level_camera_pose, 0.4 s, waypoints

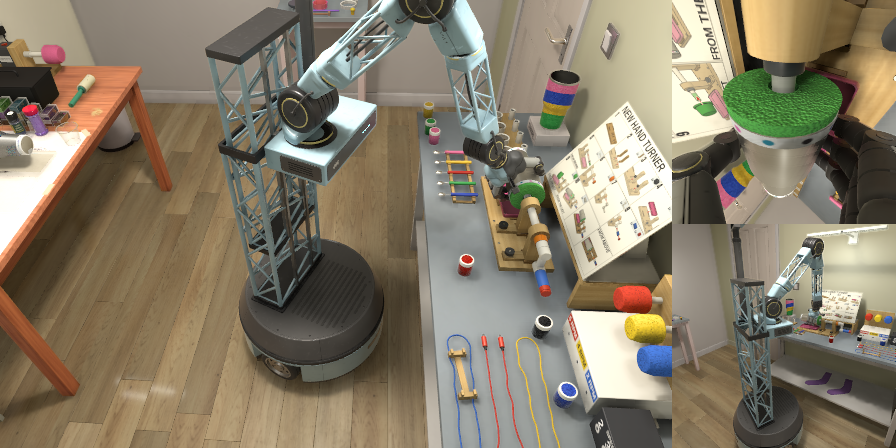R 542 1011 1191, 61 72 33, -78 63 6, 91, tips 0 -61 176, 30 53 178, 0 54 178, -30 54 178. Base. Camera 1132, -2 70 71, 100 3 0
R635753548561572533422563506091t500500500i500500500m500500500r500500500 B500500500

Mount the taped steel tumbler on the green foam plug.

R635752546561572532422563506076t500522499i500488499m500487499r500486499 B500500499
